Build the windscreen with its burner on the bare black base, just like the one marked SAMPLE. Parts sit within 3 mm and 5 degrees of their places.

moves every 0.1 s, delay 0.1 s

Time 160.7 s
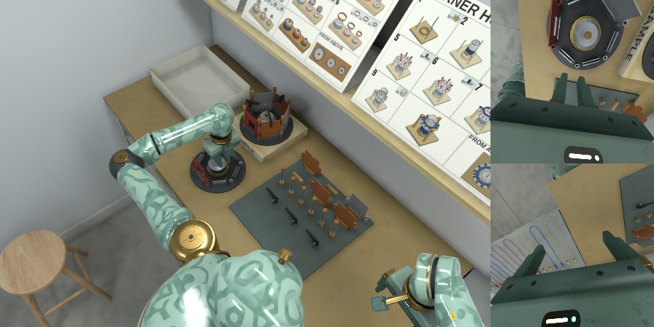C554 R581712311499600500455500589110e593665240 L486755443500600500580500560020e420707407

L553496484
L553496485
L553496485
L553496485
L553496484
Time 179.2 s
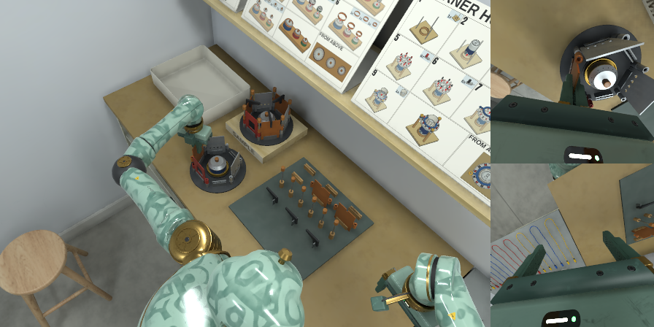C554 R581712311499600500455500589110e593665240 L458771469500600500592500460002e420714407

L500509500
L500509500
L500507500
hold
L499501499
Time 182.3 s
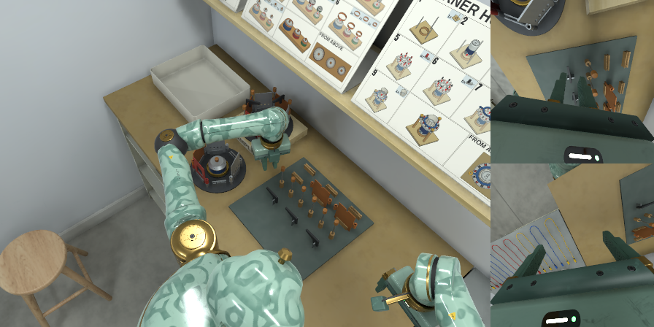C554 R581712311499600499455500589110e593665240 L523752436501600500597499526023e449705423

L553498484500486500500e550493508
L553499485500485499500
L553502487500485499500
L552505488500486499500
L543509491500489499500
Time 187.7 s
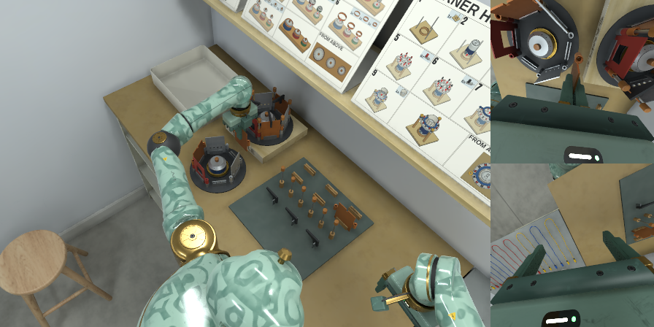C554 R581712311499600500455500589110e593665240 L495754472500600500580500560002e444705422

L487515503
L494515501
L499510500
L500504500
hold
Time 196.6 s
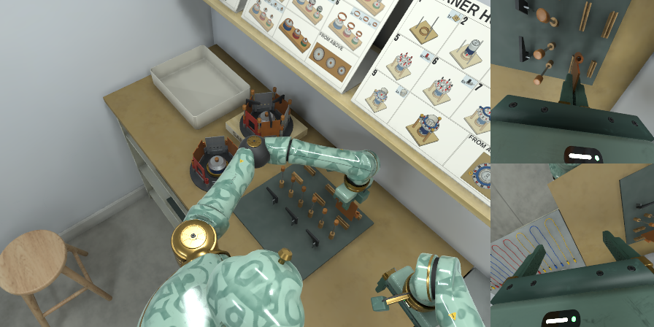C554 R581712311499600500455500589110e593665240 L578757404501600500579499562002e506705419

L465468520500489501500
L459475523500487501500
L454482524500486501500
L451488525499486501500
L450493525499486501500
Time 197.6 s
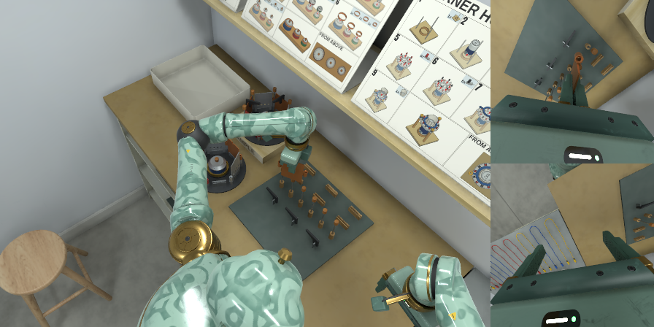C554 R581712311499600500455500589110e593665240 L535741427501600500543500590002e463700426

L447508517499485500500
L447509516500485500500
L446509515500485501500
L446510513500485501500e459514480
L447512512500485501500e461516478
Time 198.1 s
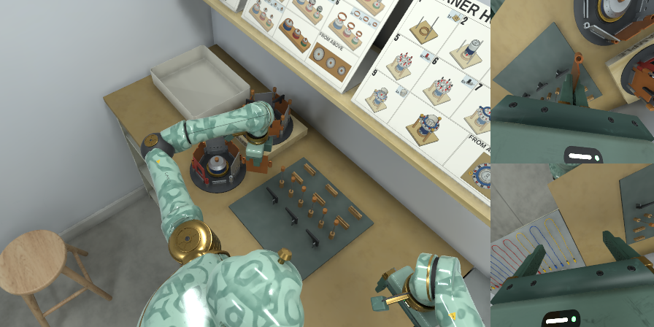C554 R581712311499600500455500589110e593665240 L507746437501600500517500598002e438706419

L448515510500486501500e464515476
L450516509500486501500e467513475
L458518506500489500500e474512478
Re501500500 L470519504500492500500e482511482
L483520503500495501500e490509489
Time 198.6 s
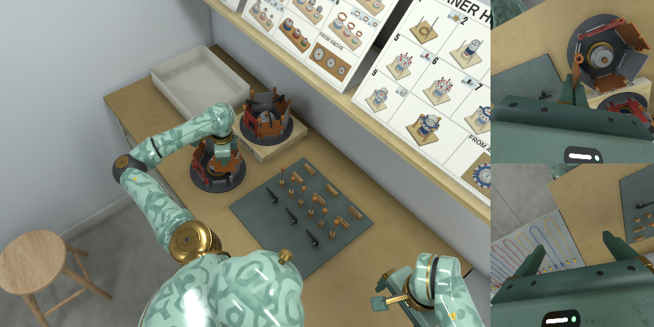C554 R581712311499600500455500589110e593666240 L482754442501600500493500600002e420713406

L492518501e495506494
L497511500e498506497
Le499501499
hold
hold
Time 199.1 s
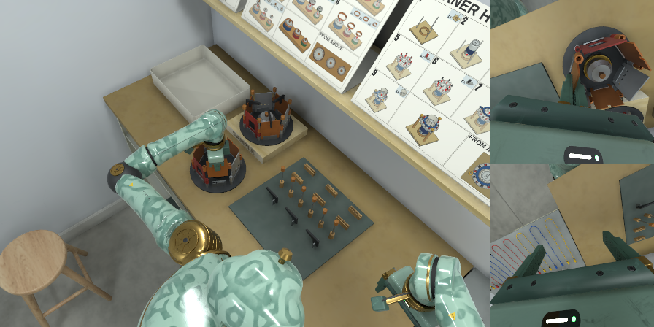C554 R581712311499600500455500589110e593666240 L477761443500600500488500599002e417716403

L500502500
L501505501
L500507501
L500508500
L500510500
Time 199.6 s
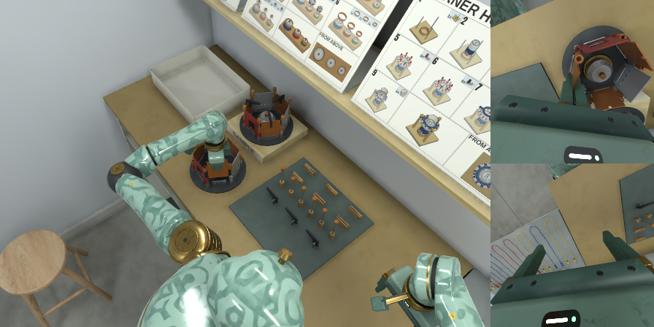C554 R581712311499600500455500589110e593666240 L477763443500600500488500599002e417716403

L500511501
L500512501
L499510500e501507499
L499508500
L500506500
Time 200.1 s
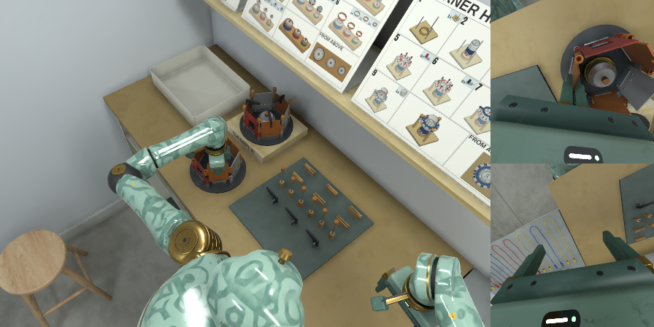C554 R581712311499600500455500589110e593666240 L477769444500600500488500599002e417718403

L500506500
L500506500
L500508499
L500509499
L500509500
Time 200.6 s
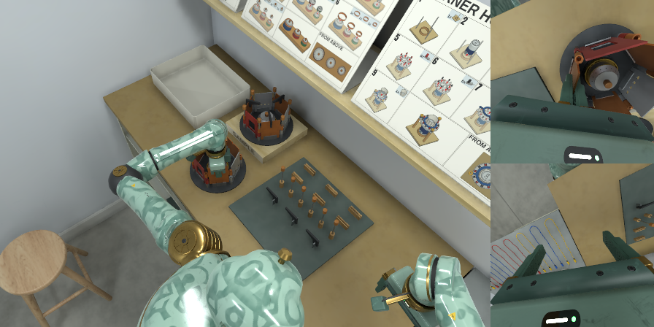C554 R581712311499600500455500589110e593666240 L477773444500600500489500599002e417719403

L499507500
hold
L500501499
hold
hold
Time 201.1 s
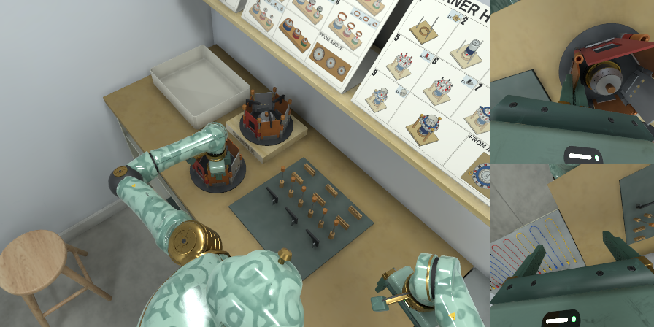C554 R581712311499600500455500589110e593666240 L477776444500600500489500599002e417720403

L500500500500500500518
hold
L500499499
hold
hold
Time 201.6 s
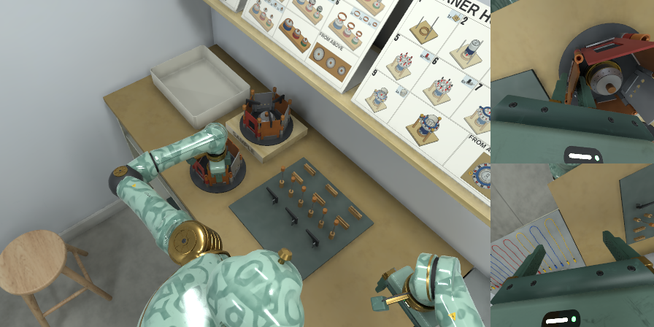C554 R581712311499600500455500589110e593666240 L477776444500600500488500599020e417720403

hold
L499498500
L499491500
L500481500e499498500
L504470499500499499500e502496503
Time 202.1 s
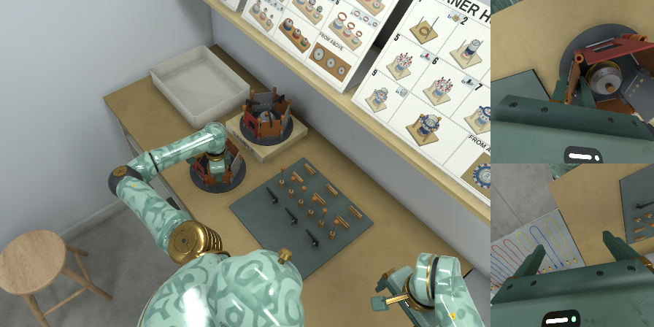C554 R581712311499600500455500589110e593666240 L477774444500600500488500599020e417719402

L509463499500499498500
L515464499500498496500
L522469499501497494505
L531476499501496491500
L539481498502495489505e511499510
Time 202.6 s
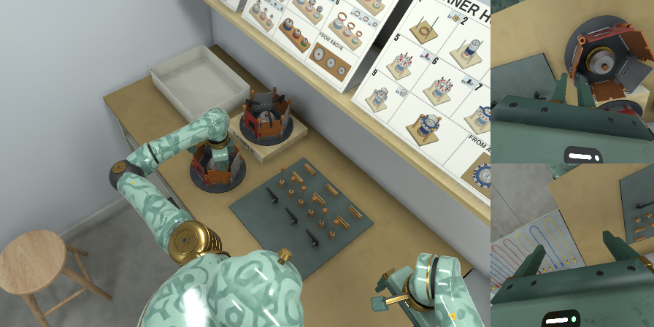C554 R581712311499600500455500589110e593666240 L483757443506600501485500599025e419715405

L547485498503494486500e515502512
L552488498503493485504
L555490498504493484500
L555491498504493483500
L554493498505493483500
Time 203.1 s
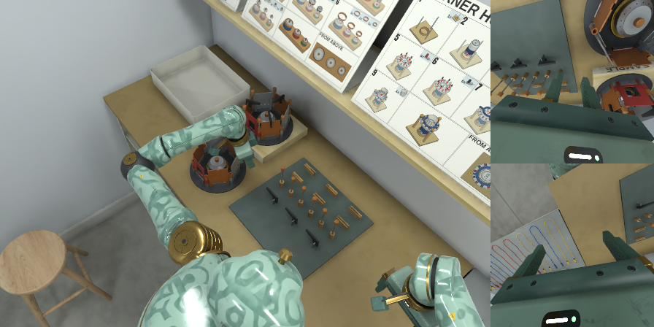C554 R581712311499600500455500589110e593666240 L508750442529595508474500597034e426714411

L551496498505493485500
L541501499504495488500
L530507499503496490500
L517512500503497494500
L508514500502499497500
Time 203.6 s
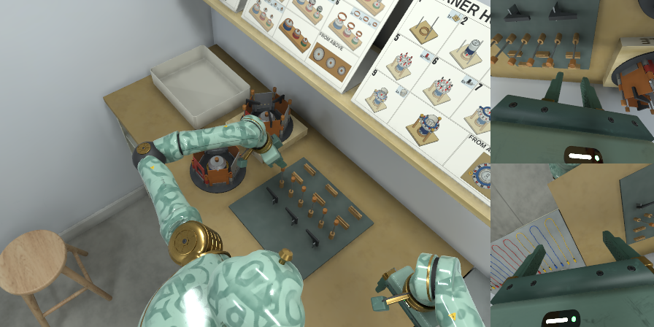C554 R581712311499600500455500589110e593666240 L531750441549586518464501593034e434710417

L502510499
L500504499500500499500
hold
hold
L499505501499500499500
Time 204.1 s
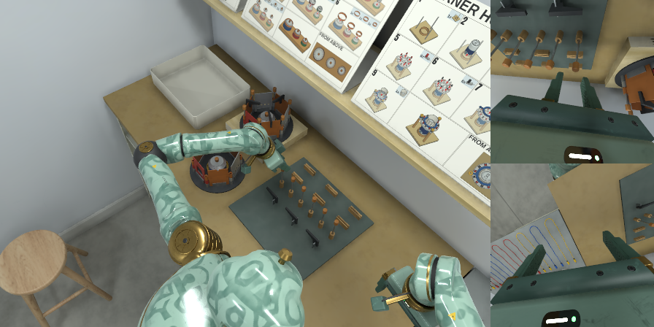C554 R581712311499600500455500589110e593666240 L533754441551584520463501593034e434710417

L499510502
L499514502
L499514500
L499511500
L499507500e500504499
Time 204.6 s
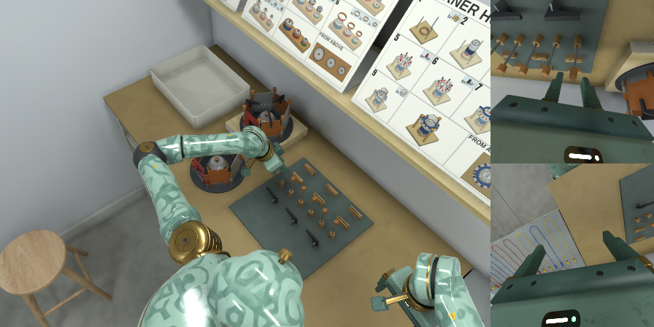C554 R581712311499600500455500589110e593666240 L533759442551584519463502593034e434710417

L500503500
hold
hold
L499499499499500500466
hold
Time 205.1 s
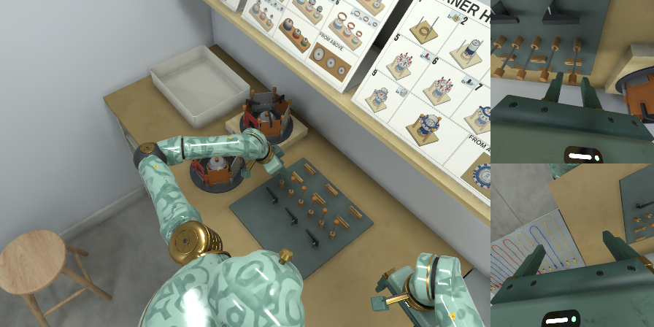C554 R581712311499600500455500589110e593666240 L533761442551584519463502593034e434711417

L500500500500500500500
L500500500
hold
hold
L500499500
L500497500
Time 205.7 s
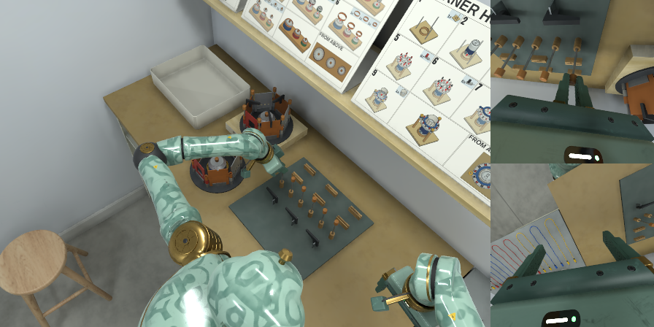C554 R581712311499600500455500589110e593666240 L533761442552584518463502593012e434711417

L500490500
L499481499
L498472500
L495467502
L487468506
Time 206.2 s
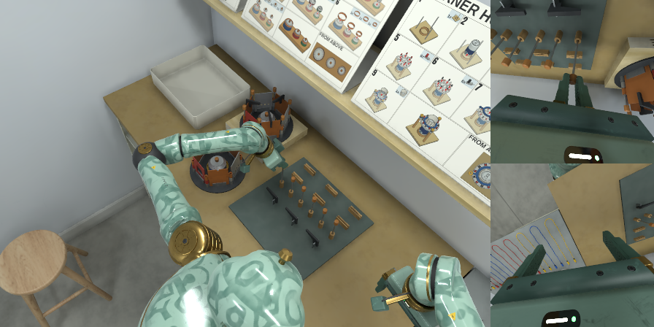C554 R581712311499600500455500589110e593666240 L533752442552584519463502593012e433711416

L478472511e489508492
L468475517
L459477521
L453482524
L452485525e484512486
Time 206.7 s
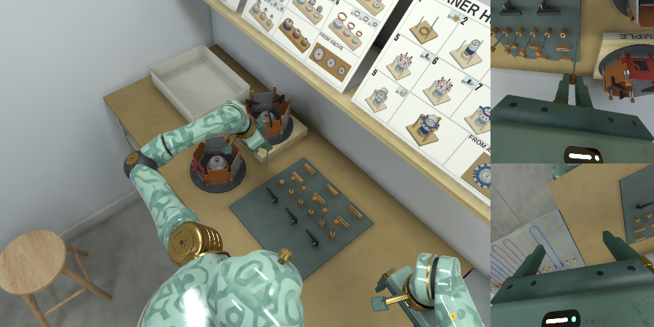C554 R581712311499600500455500589110e593666240 L517738450552584519463502593012e427715412

L452487525501500501500e489511489
L451488526e490508490
L451490526e492505492
L451491526e494503494
L451492526e496501496
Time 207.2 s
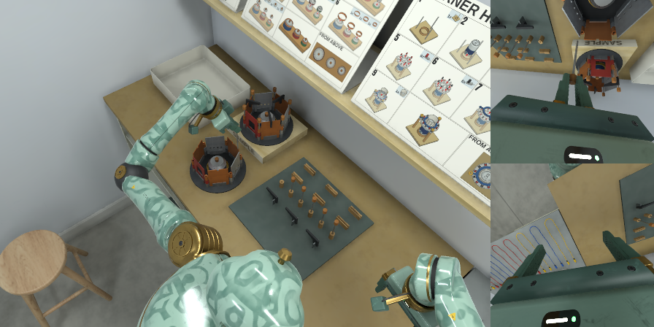C554 R581712311499600500455500589110e593666240 L492732464551584519463501593012e421719406

L450493525e498500498
L452495525e500498500
L456499523e502498502
L465505518
L475510513
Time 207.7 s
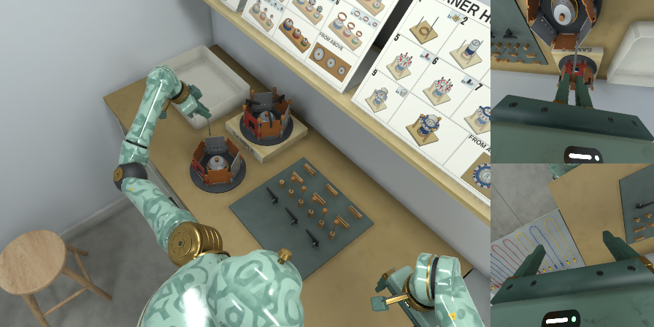C554 R581712311499600500455500589110e593666240 L468729476552584519463502593012e420719406

L486514508
L493516503501500501500
L498512501
hold
hold
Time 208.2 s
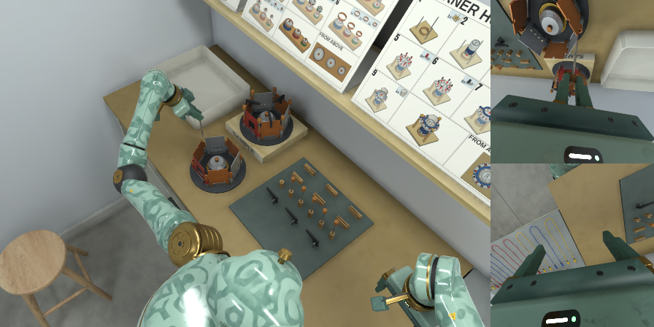C554 R581712311499600500455500589110e593666240 L463736480551584520463500593012e420721405

L499499499
L499500499
L500505500
L500511500501500501500
L500515500
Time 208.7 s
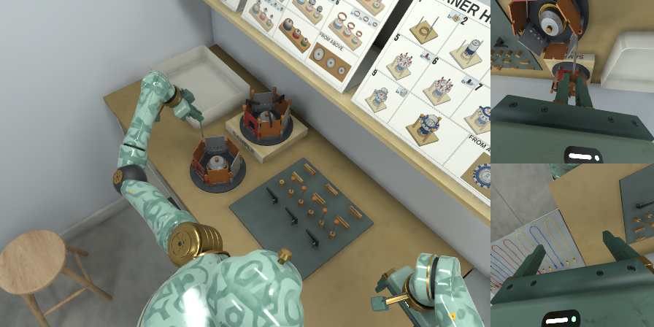C554 R581712311499600500455500589110e593666240 L463737480550584520463500593012e420721405

L500515499e499510496
L500513499
L500510499
L500507500
L499506500
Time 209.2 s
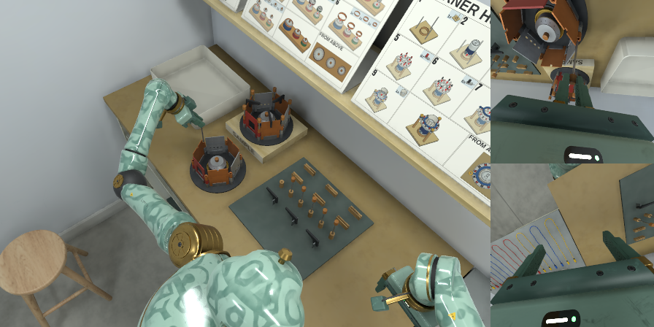C554 R581712311499600500455500589110e593666240 L463744479550584521463499593012e419725403

L499507500
L500508499
L500510499
L500512499
L499514500
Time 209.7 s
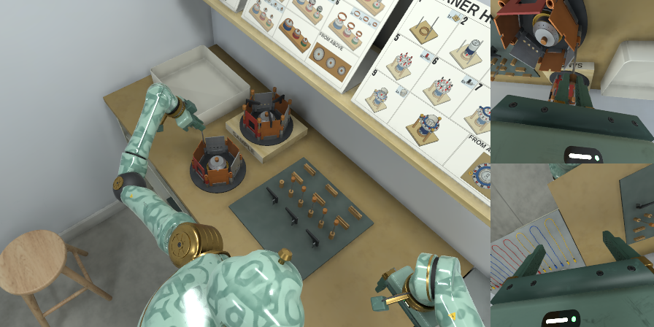C554 R581712311499600500455500589110e593666240 L463749479550584521463499593012e418726402

L499515500e501510496
L500516500
L500515499
L500514499
L500512499
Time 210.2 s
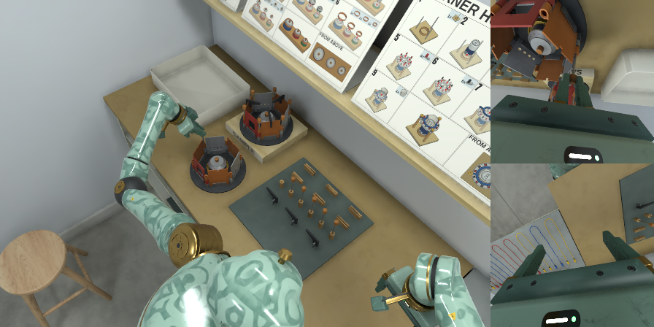C554 R581712311499600500455500589110e593666240 L463757479550584521463499593012e419730400

L499510499
L500508500
L500504500
hold
hold
L500500499500500500518
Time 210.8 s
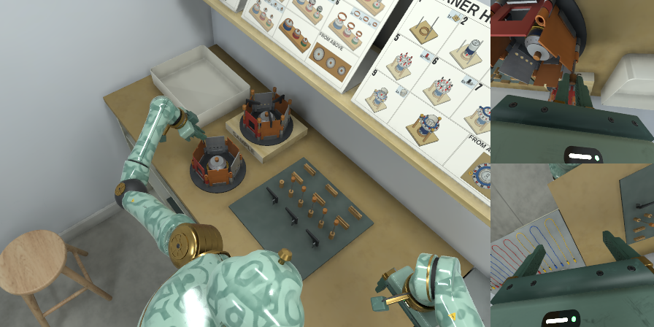C554 R581712311499600500455500589110e593666240 L463761480550584521463499593012e419732400

hold
L500499500
hold
hold
hold
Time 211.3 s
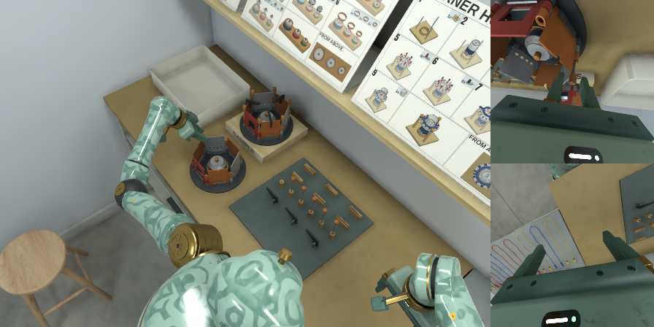C554 R581712311499600500455500589110e593666240 L463761480550584521463499593030e419732399

L500495499
L500486499
L502479498e500494503
L506476496e500493503
L513477492e499493502
L521480487499500500500e498493501
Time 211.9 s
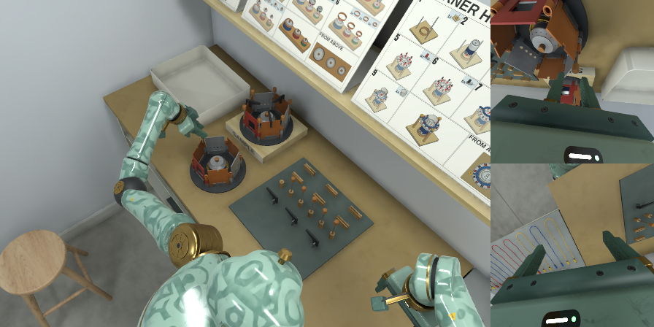C554 R581712311499600500455500589110e593666240 L464754479550584521463499593030e418730400

L529486482e498497499
L537492477e498500498
L542496474e499500499
L544498473e501500501
L545498472500500499503e503497504
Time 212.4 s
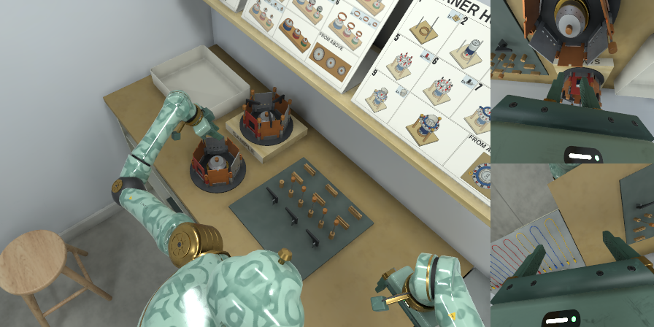C554 R581712311499600499455500589110e593666240 L480748469549584521463499593030e417728400

L546498472e505495507
L546498472e507492510
L545498473e510490513
L545498472e512488515
L545498472e515486517
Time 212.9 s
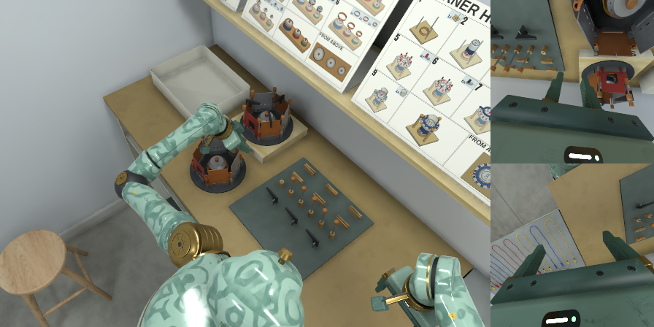C554 R581712311499600499455500589110e593666240 L504747454550584521463499593033e420725404

L545498473e518483519
L546498473e522479521
L545500473e524478521
L543500474e527478520
L537504477499500499500
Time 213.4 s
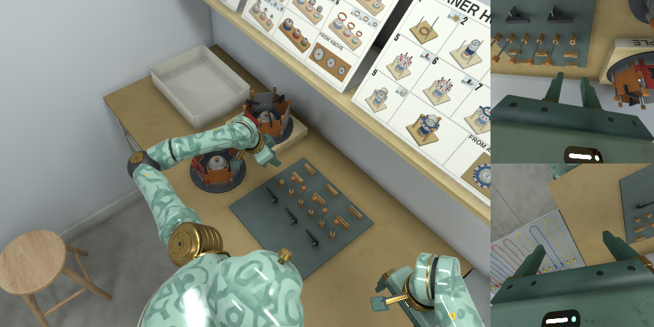C554 R581712311499600499455500589110e593666240 L528746440550584521463499593033e430715414

L528508482
L518513489
L510515495
L503513498
L500507499
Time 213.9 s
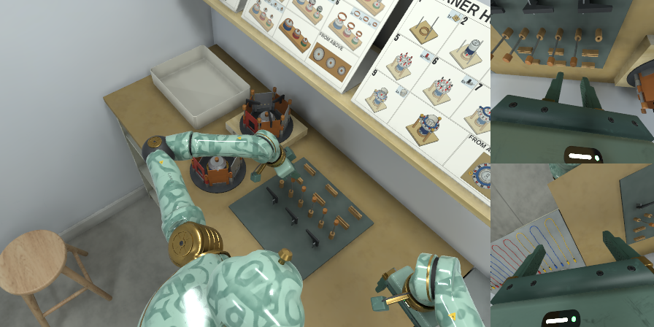C554 R581712311499600500455500589110e593666240 L541752431550584520463501593033e440708420

hold
hold
L500499500
hold
hold
L500499500
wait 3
L500505499501500500500
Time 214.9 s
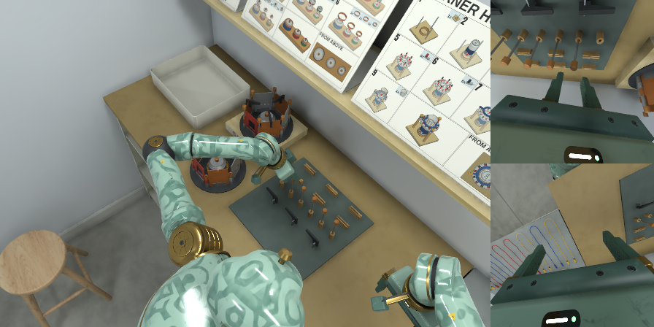C554 R581712311499600500455500589110e593666240 L541753431551584520463501593033e440708420

L500511499502501500500
L500515499
L500515500501500500500
L500511500
L499507499
